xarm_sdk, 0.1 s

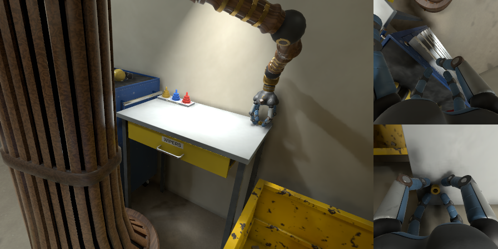R 607 -656 878, 0 0 -100, 87 50 0, 46, tips 0 -33 179, 32 0 179, 0 33 179, -33 0 179. L 398 337 1034, 0 0 -100, -99 14 0, 20, tips 0 14 179, 140 0 161, 0 -26 179, -45 0 179. Base. Camera -623 -560 1342, 88 24 -41, 30 -95 8
right.set_servo_cartesian([607.4, -656.0, 878.3, -179.9, -0.2, 120.1])
right.set_gripper_position(198)
right.move_thumb(0.0, -32.6, 179.0)
right.move_index(32.4, 0.3, 179.0)
right.move_middle(0.0, 32.6, 178.9)
right.move_ring(-32.6, 0.2, 178.7)
left.set_servo_cartesian([398.2, 337.2, 1033.6, -179.9, 0.0, -98.0])
left.set_gripper_position(88)
left.move_thumb(0.0, 14.3, 178.7)
left.move_index(139.8, -0.1, 160.9)
left.move_middle(0.0, -25.6, 179.3)
left.move_ring(-44.6, 0.1, 178.9)
base.move(0.0, 0.0, 0.0)

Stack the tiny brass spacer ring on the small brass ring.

right.set_servo_cartesian([607.0, -655.7, 878.1, -179.9, -0.1, 120.1])
right.set_gripper_position(190)
right.move_thumb(0.0, -30.1, 179.0)
right.move_index(30.0, 0.4, 179.0)
right.move_middle(0.1, 30.3, 179.0)
right.move_ring(-30.2, 0.2, 178.7)
left.set_servo_cartesian([398.4, 337.0, 1033.6, -179.9, -0.1, -98.0])
left.move_thumb(0.0, 13.8, 178.7)
left.move_index(139.9, -0.1, 160.9)
left.move_middle(-0.1, -25.3, 179.2)
left.move_ring(-45.0, 0.1, 179.5)
